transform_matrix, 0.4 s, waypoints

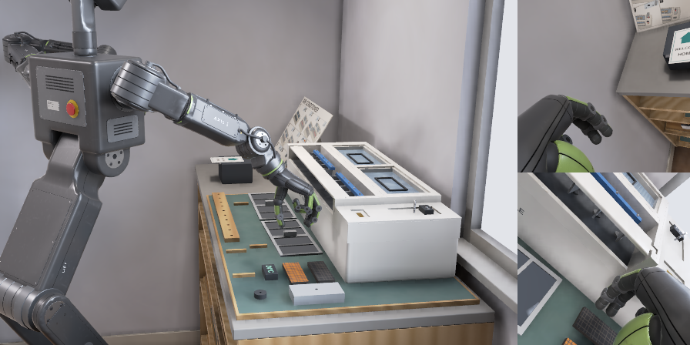R 114 -625 124, -5 -5 -100, 77 -64 0, 48, tips 15 15 125, 23 78 126, 6 78 125, -10 40 66, -21 39 59. L 408 249 250, 1 0 -100, -100 1 -1, 47, tips 15 -16 125, 24 -78 126, 6 -78 126, -10 -40 66, -21 -39 59. Base. Camera -1101 -1437 639, 77 58 -26, 61 -80 1
right matrix: 0.636 0.770 -0.049 0.114 0.768 -0.638 -0.051 -0.625 -0.071 -0.005 -0.997 0.124; gripper: 0.048; thumb: 0.015 0.015 0.125; index: 0.023 0.078 0.126; middle: 0.006 0.078 0.125; ring: -0.010 0.040 0.066; little: -0.021 0.039 0.059
left matrix: -0.008 -1.000 0.009 0.408 -1.000 0.008 0.005 0.249 -0.005 -0.009 -1.000 0.250; gripper: 0.047; thumb: 0.015 -0.016 0.125; index: 0.024 -0.078 0.126; middle: 0.006 -0.078 0.126; ring: -0.010 -0.040 0.066; little: -0.021 -0.039 0.059
base: 0.000 0.000 0.000

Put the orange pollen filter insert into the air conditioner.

right matrix: 0.692 0.719 -0.065 0.065 0.716 -0.695 -0.063 -0.661 -0.090 -0.003 -0.996 0.047
left matrix: -0.008 -1.000 0.008 0.408 -1.000 0.008 0.005 0.249 -0.005 -0.008 -1.000 0.250; thumb: 0.015 -0.015 0.125; index: 0.024 -0.079 0.126; middle: 0.006 -0.079 0.126; ring: -0.010 -0.041 0.066
